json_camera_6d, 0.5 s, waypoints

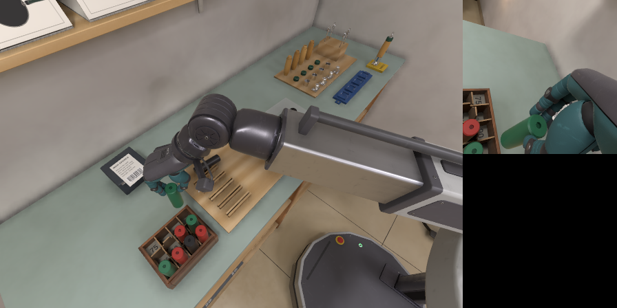R -139 79 492, 0 58 82, -100 3 -2, 23, tips 15 28 121, 24 66 123, 7 66 123, -8 28 65, -16 31 56. Base. Camera 1538, 0 -59 -81
{"arm": {"position": [-0.139, 0.079, 0.492], "rotation": [0.031, 0.816, -0.578, -1.000, 0.025, -0.018], "gripper": 0.023, "thumb": [0.015, 0.028, 0.121], "index": [0.024, 0.066, 0.123], "middle": [0.007, 0.066, 0.123], "ring": [-0.008, 0.028, 0.065], "little": [-0.016, 0.031, 0.056]}, "base": [0.000, 0.000, 0.000]}

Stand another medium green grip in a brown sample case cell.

{"arm": {"position": [-0.158, 0.163, 0.457], "rotation": [0.022, 0.812, -0.583, -1.000, 0.020, -0.011], "gripper": 0.008, "thumb": [0.016, 0.041, 0.117], "index": [0.023, 0.061, 0.121], "middle": [0.006, 0.058, 0.120], "ring": [-0.008, 0.029, 0.063], "little": [-0.016, 0.030, 0.058]}, "base": [0.000, 0.000, 0.000]}
